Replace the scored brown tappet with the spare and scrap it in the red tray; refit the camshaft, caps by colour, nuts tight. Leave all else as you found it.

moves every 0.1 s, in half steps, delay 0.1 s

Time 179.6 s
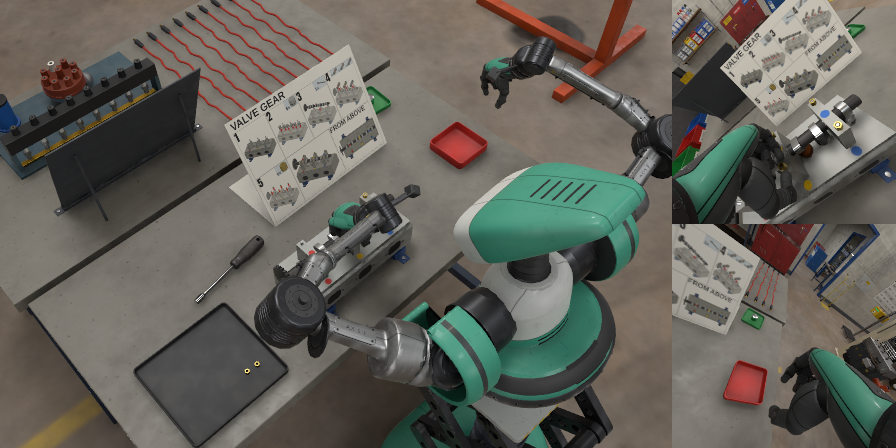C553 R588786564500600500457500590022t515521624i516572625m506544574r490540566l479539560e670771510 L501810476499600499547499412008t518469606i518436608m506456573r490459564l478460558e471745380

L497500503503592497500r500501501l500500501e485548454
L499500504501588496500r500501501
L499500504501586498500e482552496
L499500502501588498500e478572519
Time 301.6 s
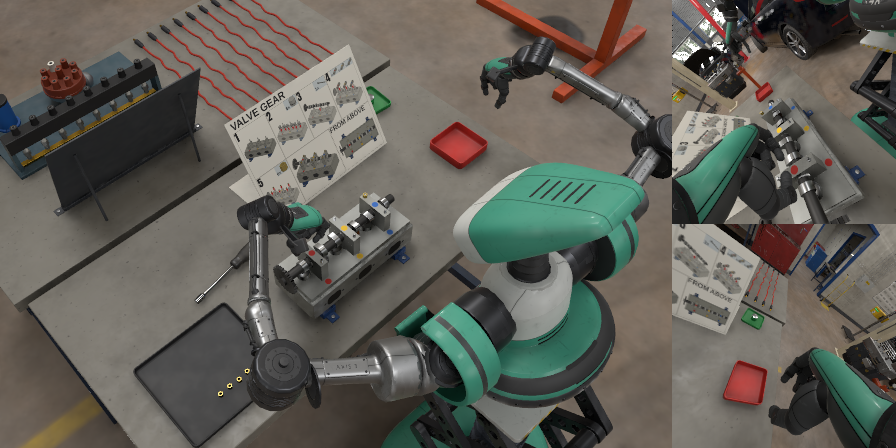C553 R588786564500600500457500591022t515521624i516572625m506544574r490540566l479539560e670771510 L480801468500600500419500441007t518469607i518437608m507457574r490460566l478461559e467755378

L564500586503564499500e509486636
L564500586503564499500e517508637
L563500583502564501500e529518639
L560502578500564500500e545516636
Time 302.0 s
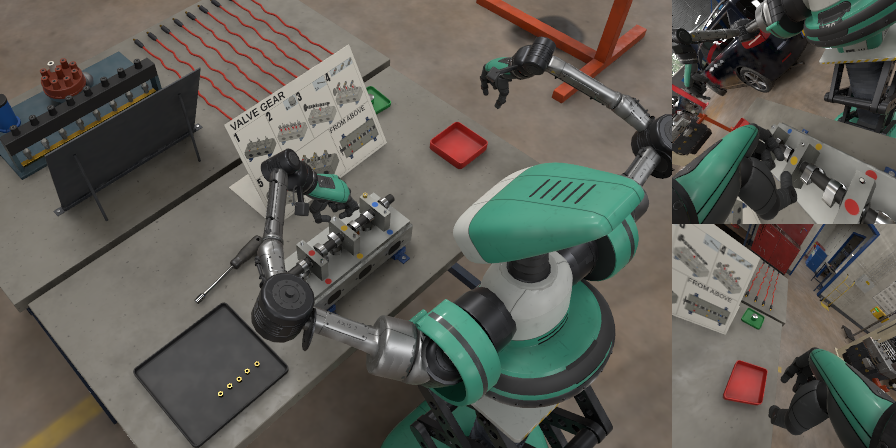C553 R588786564500600500457500591022t515521624i516572625m506544574r490540566l479539560e670771510 L494801487500600500401500486007t518469607i518437608m507457574r490460566l478461559e471755408

L558502573500564500500e564516633
L553506565502564501500e573516624
L544506555502564501500e583516608
L529518536501564503500e580522590
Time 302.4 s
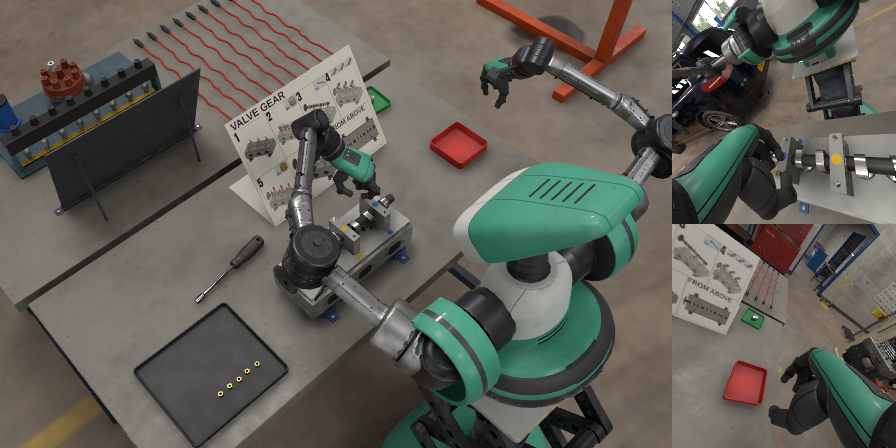C553 R588786565500600500457500591022t515521624i516572625m506544574r490540566l479539560e670771510 L506802501501600500406500534007t518469607i518437608m507457574r490460566l478461559e487759434

L518522522501560503500e570520569
L508520507499538502500e542516537
L502512501e513508511
L498504499502502501500e500496500
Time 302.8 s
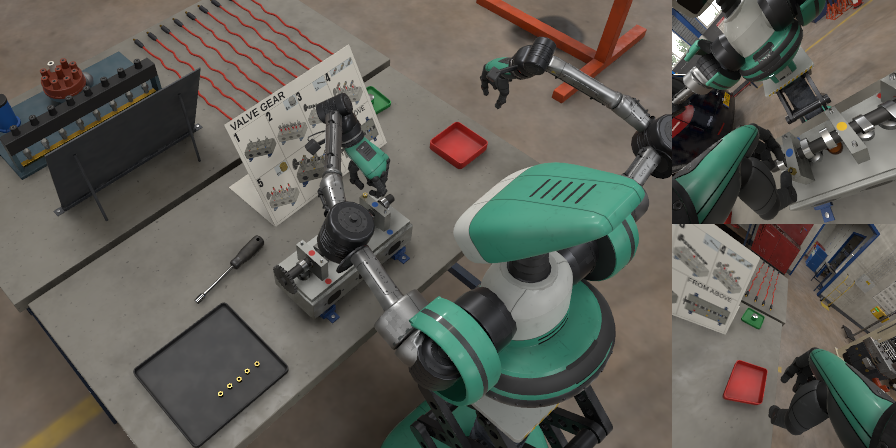C553 R588786565500600500457500590022t515521624i516572625m506544574r490540566l479539560e670771510 L509806506500600500423500564007t518469607i518437608m507457574r490460566l478461559e497762443

Le498496499
L498498499
hold
L500500500
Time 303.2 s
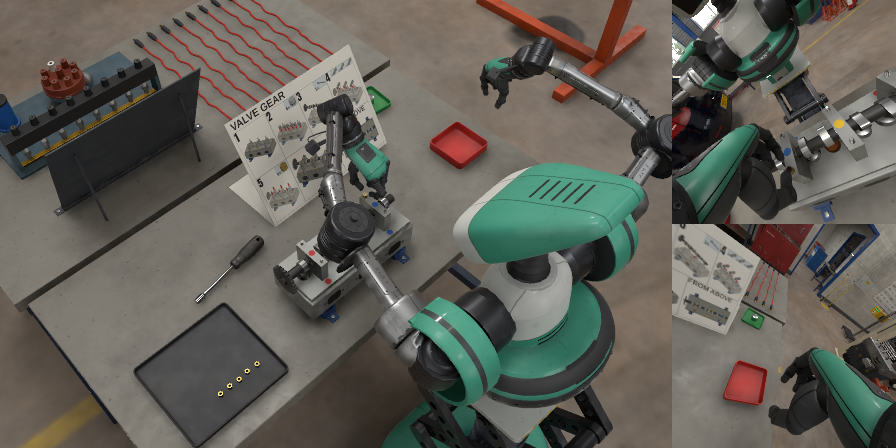C553 R588786564500600500457500590022t515521624i516572625m506544574r490540566l479539560e670771510 L509807506500600501424500564007t518469607i518437608m507457574r490460566l478461559e497761443

L500510500
L499518502
L499520502
L500516500499498502500t500497500i500503500
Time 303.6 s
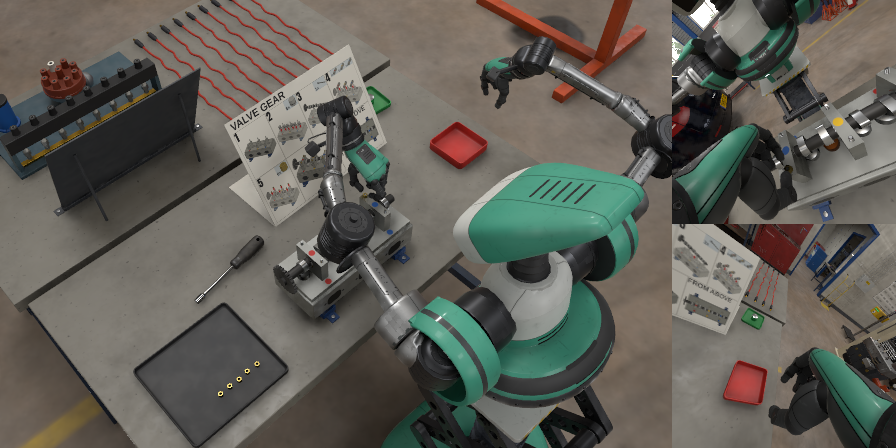C553 R588786564500600500457500590022t515521624i516572625m506544574r490540566l479539560e670771510 L509809506500600501423500564007t518469607i518437608m507457574r490460566l478461559e496763443

L498508499499494502500t500495500i501505500
L500502500500490500500i501505500
Lt500497500i501505500
Lt500503500i500505500
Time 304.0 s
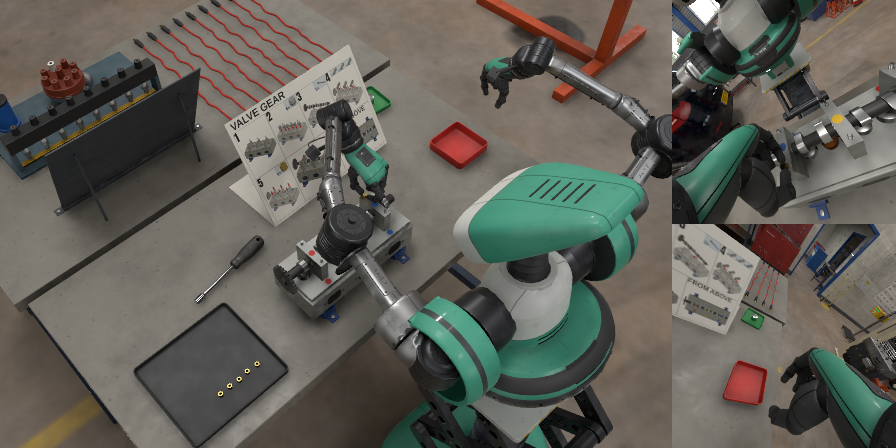C553 R588786564500600500457500590022t515521624i516572625m506544574r490540566l479539560e670771510 L509811506500600500420500561002t518466607i519442608m507456574r490460566l478461559e495764442

Lt500501499i500502499
Lt501497497i501503497m500500498r500500498l501500499
L498500499500492500500t501493496i501505496m500500497r500500497l501500497
L497500501500454500500t500496498i500502498m500500497
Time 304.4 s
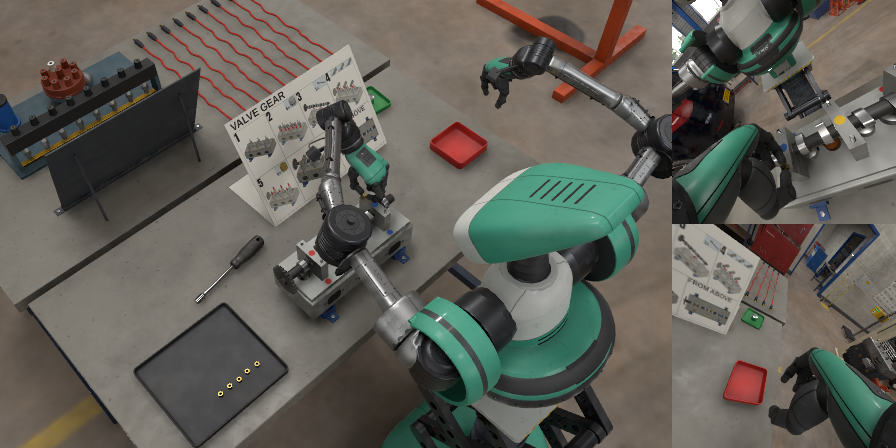C553 R588786564500600500457500590022t515521624i516572625m506544574r490540566l479539560e670771510 L509811506500600500420500561002t518467606i519444608m507456573r490460565l479461559e495764442

L497498501500412500500t500497499i500503499m500500497r500500497l501500497
L496496500500392500500m500500497r500500497
L496496500501388498500t500497499i500504499m500500497l500500498
L496498499503386499500t501496499i501505498m500500497r500499497l500500498e435474399
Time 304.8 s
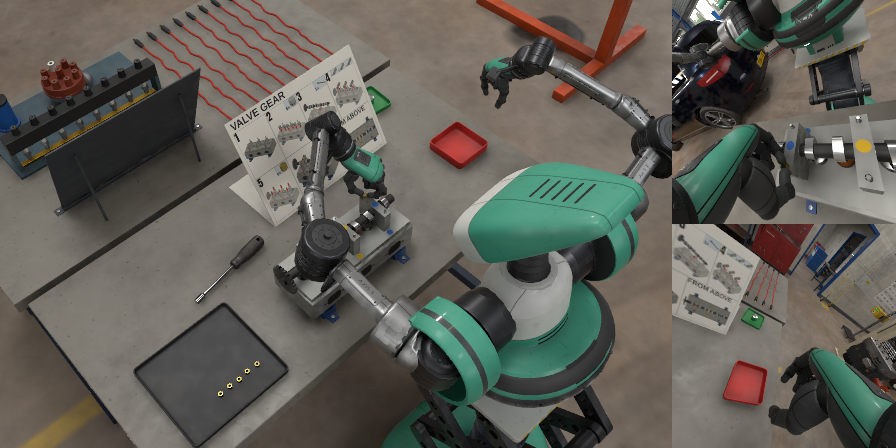C553 R588786564500600500457500590022t515521624i516572625m506544574r490540566l479539560e670771510 L508811506499600499400499501000t517465605i519443608m507456569r490460561l479461555e479762426

L496498499503386499500t501495498i501506497m500500497l500500498
L496496499503390499500t501494498m500500497r500499497l500499498e476444416
L499496497503394499500t501494497i502507496m500500497
L499496497503400499500m500499498r500499498l500499499e521408455
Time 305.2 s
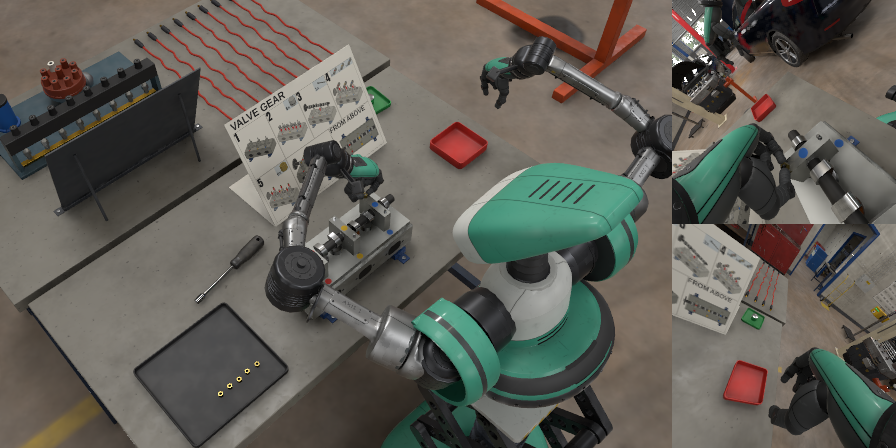C553 R588786564500600500457500590022t515521624i516572625m506544574r490540566l479539560e670771510 L508811507499600499431499428000t518465606i519444608m507456565r490459558l479460553e473750409

L501498498500408500500t501493497i502508496l500499499
L503498497500412500500r500499499
L505498498502416501500e613376519
L503498497501416503500
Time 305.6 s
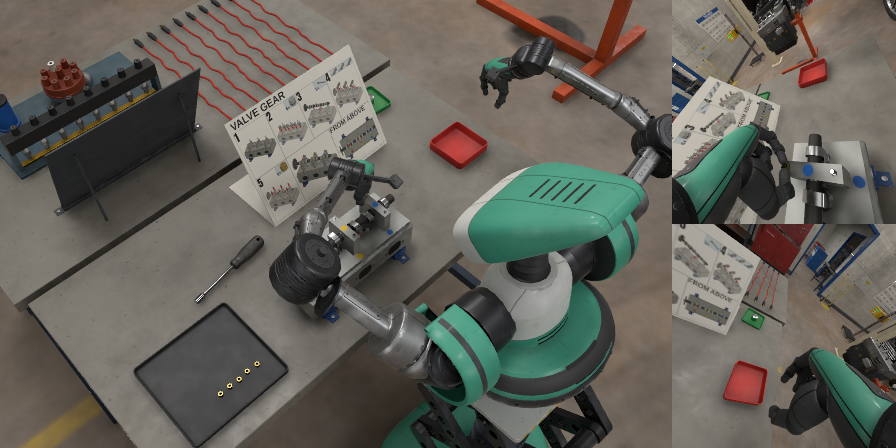C553 R588786564500600500457500590022t515521624i516572625m506544574r490540566l479539560e670771510 L507811506501600500491500400000t517465606i521444608m507455563r490458556l478459551e488727407

L503498497499412502500
L503498497499404502500e619452542
L503498497499396502500e560492544
L503500499499392502500e516520553
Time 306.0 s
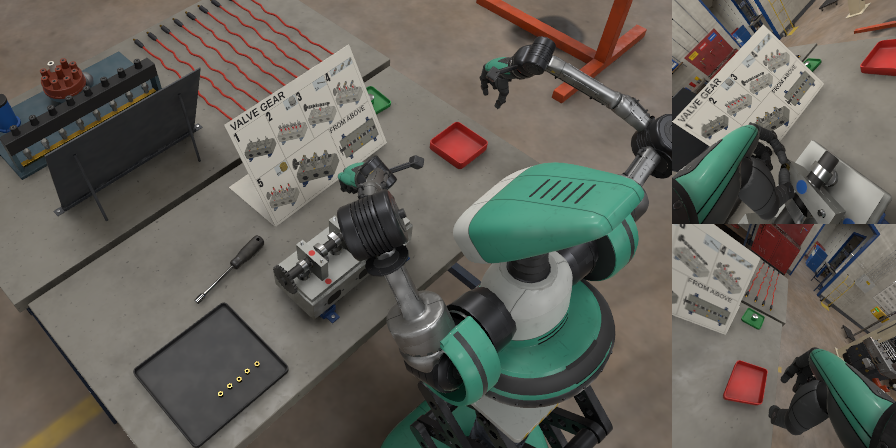C553 R588786564500600500457500590022t515521624i516572625m506544574r490540566l479539560e670771510 L508811506501600500547499412000t517465606i521444608m507455563r490458556l478459551e509715413

L504500500499390504500e493542564
L506500500499388504500e481562574
L506500502499388502500e471580577
L506500502500388500500e473592577
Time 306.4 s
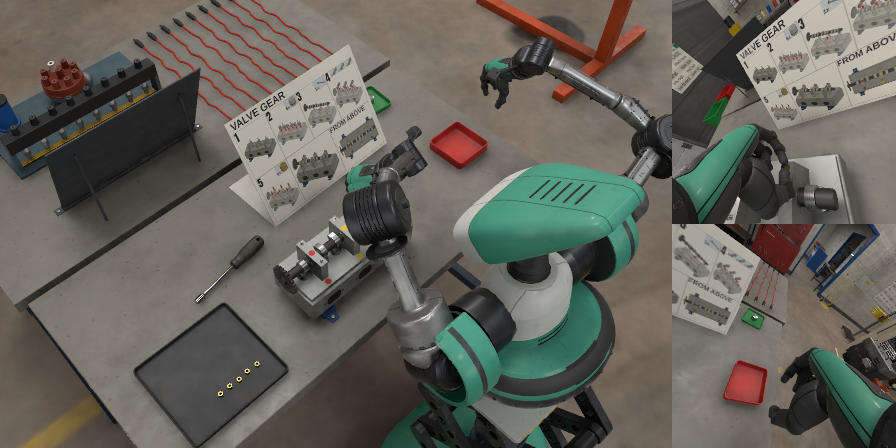C553 R588786564500600500457500590022t515521624i516572625m506544574r490540566l479539560e670771510 L508810505500600501599500483000t517465606i521444609m507455563r490458556l478459551e507727429

L506502500498388499500t502496498i500505497e478604575
L506502502498388499500t501500500i500501500e485612569
L504502501497408501500t500501500i500499500e491596548
L503504499497452501500t500502500i500499499
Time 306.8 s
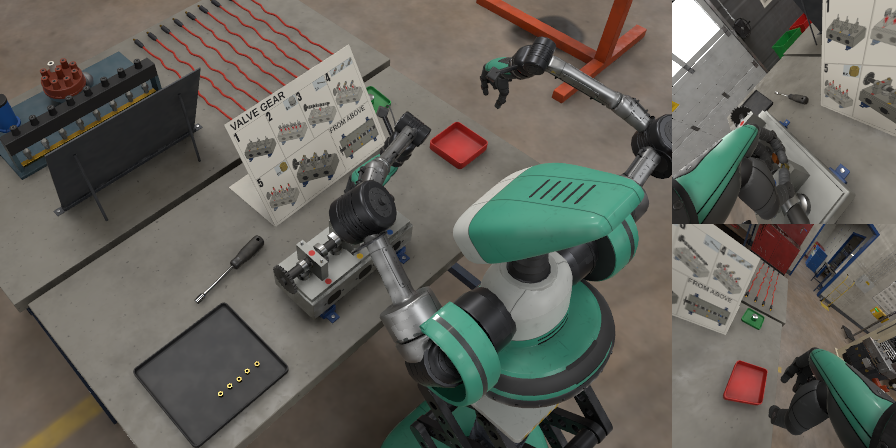C553 R588786564500600500457500591022t515521624i516572625m506544574r490540566l479539560e670771510 L508810505500600501585499553000t517464606i521443609m507455563r490458556l478459551e504743440

L501504498498506499500t500503501i500498499e485518499
L501500498500562500500t500504502i500497500
L499498497500598500500t500504501i499493500m500501504r500501502l500501502
L498498499500612500500t501501500i498493500m500501507r500501504l500501503e448464440
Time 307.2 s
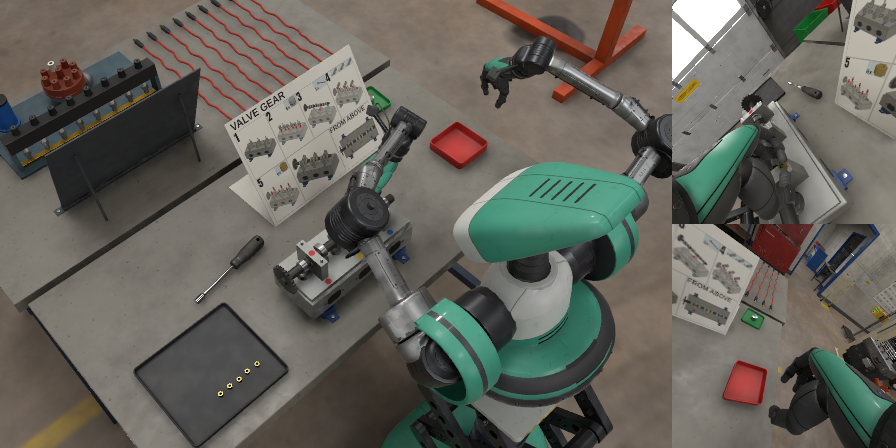C553 R588786565500600500457500590022t515521624i516572625m506544574r490540566l479539560e670771510 L509811505500600500589500545006t517469607i521440608m507455563r490458556l478459551e498747438

L498498499498614499500i498497499m500501507
L497498501498612499500m499500506r500501506l501501505
L499498502501612498500i499502500m499500504
L499500502501612498500r500501505l501501504
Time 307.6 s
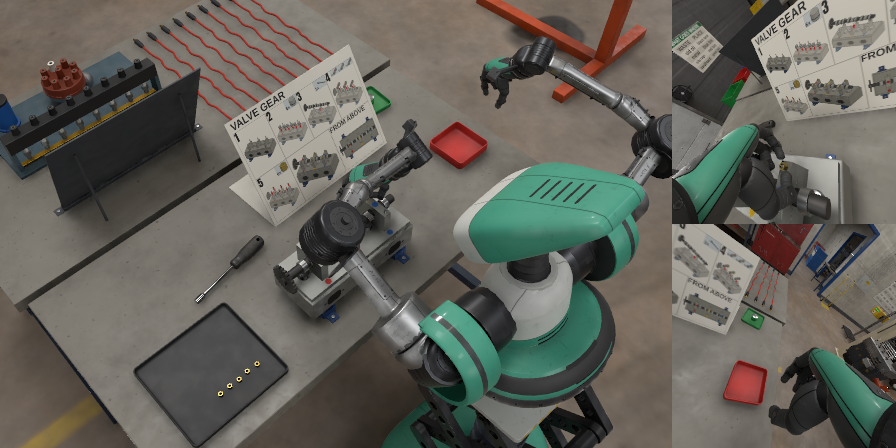C553 R588786564500600500457500590022t515521624i516572625m506544574r490540566l479539560e670771510 L508811505500600499593500463008t518469607i519436608m506457572r490460563l478461556e485744423

L497500501501612498500i499501500r500500502l500500502e440522420
L497500501501612498500m500500501
L499498502501608498500
L497500501501598498500e466542453
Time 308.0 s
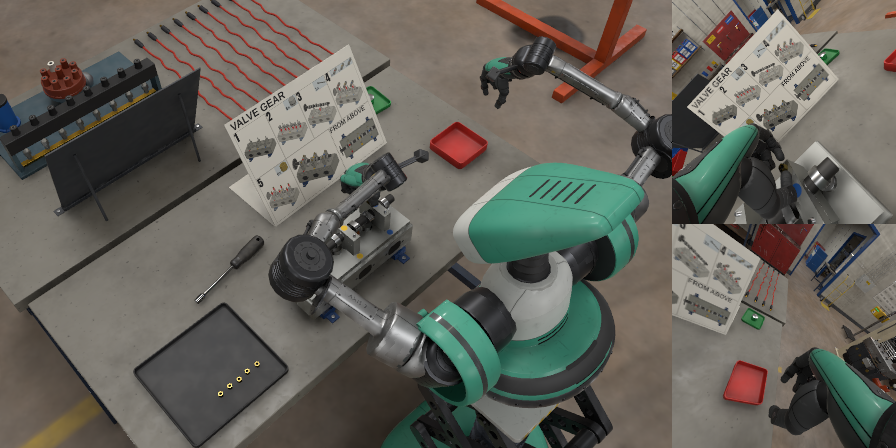C553 R588786564500600500457500590022t515521624i516572625m506544574r490540566l479539560e670771510 L508810506499600499544500410007t518469607i518437608m506457573r490460566l479461559e475748411

L497498503501592496500
L499498504501590496500
L499500504501588498500r500500501e486570510
L499500504499592497500e494588532
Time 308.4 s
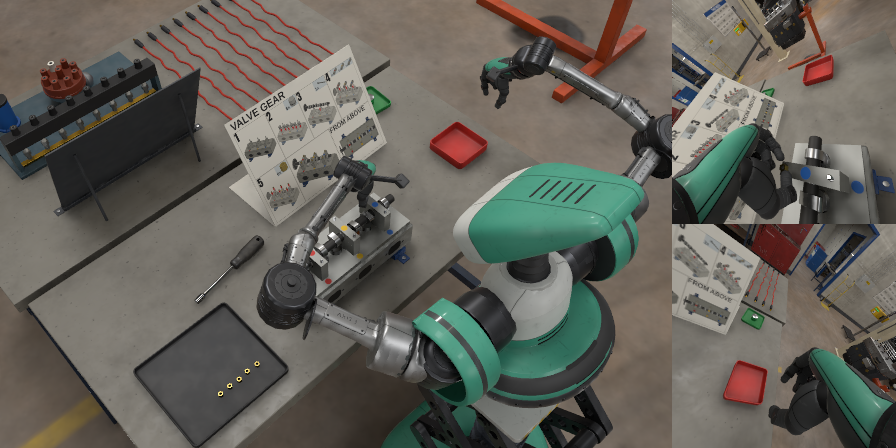C553 R588786564500600500457500590022t515521624i516572625m506544574r490540566l479539560e670771510 L508810506498600500467500406007t518469607i518437608m506457574r490460566l478461559e469762406

L499502502497604497500
L502502501499612497500
L504502501501614498500
L504502500498612499500t500495500i501505500e555510598
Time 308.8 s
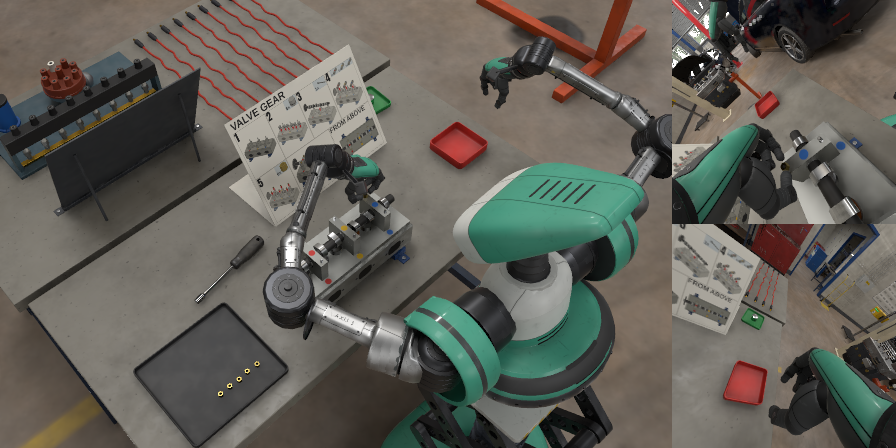C553 R588786564500600500457500590022t515521624i516572625m506544574r490540566l479539560e670771510 L508811506499600500410499455007t518469607i518437608m506457574r490460566l478461559e473774420

L504500500498612499500
L504498500498604499500i501505500
L505500498497584501500t500503500i500505500e569484573
L503498497497568501500t500502499i500501499
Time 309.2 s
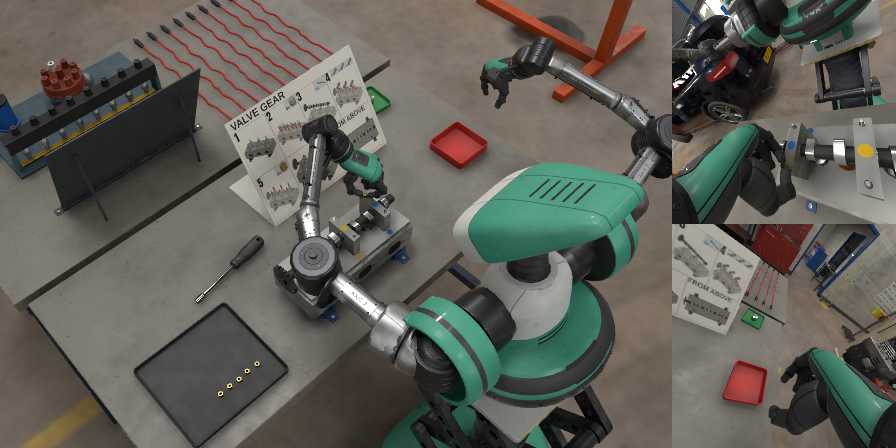C553 R588786564500600500457500590022t515521624i516572625m506544574r490540566l479539560e670771510 L508811506501600501403500524001t518465607i519441608m506457574r490460566l478461559e484774434

L501500496499562502500t500498498i500503498m500500499r500500498l500500499e554474544
L501500498499544502500t500494496i501505496m500500497r500500497l501500497
Lt501494497i501506497e519482511
Lt500497499i500503499m500500497r500500497l501499497
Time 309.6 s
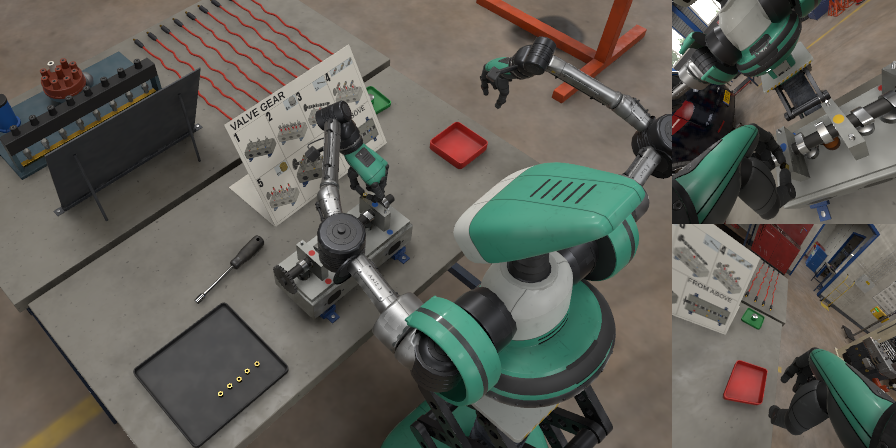C553 R588786564500600500457500590022t515521624i516572625m506544574r490540566l479539560e670771510 L509811506501600500422500563000t518465606i519443607m506457573r490460565l479461558e495770443

Lt500498500m500500497r500500497
Lm500500497r500500497l500500498
L500498500499466502500m500500497r500500497l500500498
L497498501499422502500t500497499i501504499m500500497r500499498
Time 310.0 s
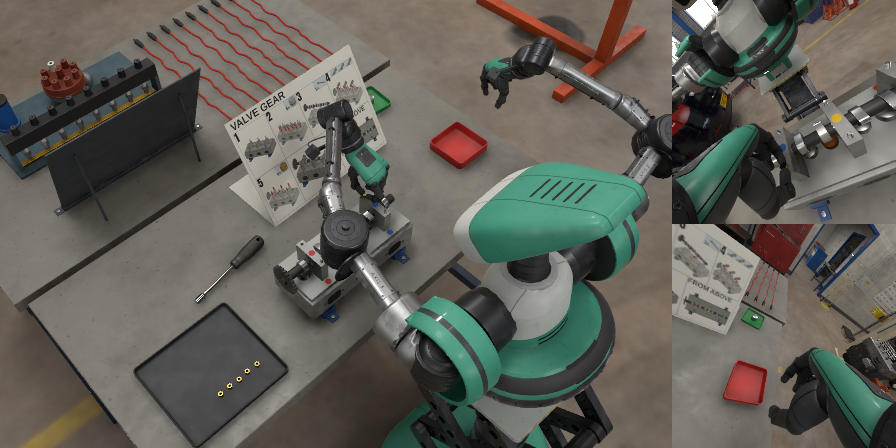C553 R588786564500600500457500590022t515521624i516572625m506544574r490540566l479539560e670771510 L509811506500600500421500562000t518465606i519444607m506457568r491460561l479460555e493769442

L496498500500396500500m500499498l500499499e413504418
L496498500503386499500t500496498i501505498m500499498r499499499l500499499
L496498500503384499500t501495498m500499498r499499498l500499498e423492397
L496498499503386499500t501494497i501506496m500499498
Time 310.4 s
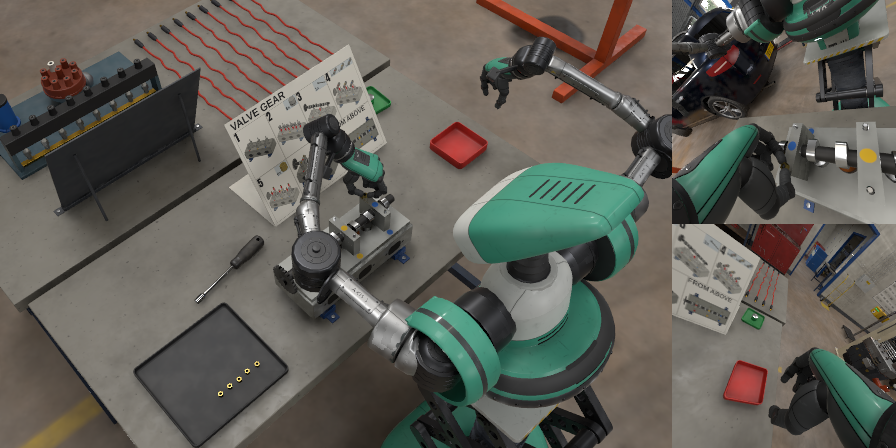C553 R588786564500600500457500590022t515521624i516572625m506544574r490540566l479539560e670771510 L508811506498600499400498501000t517465606i519444608m506456566r490459559l479459553e480769429

L496498499503388499500t501493497i501507496r500499498e456468407
L497498497501390498500m500500499
L499498497503396499500t501493496r500499499e489436438
L501498498503406499500i502508496m500500499r500499499
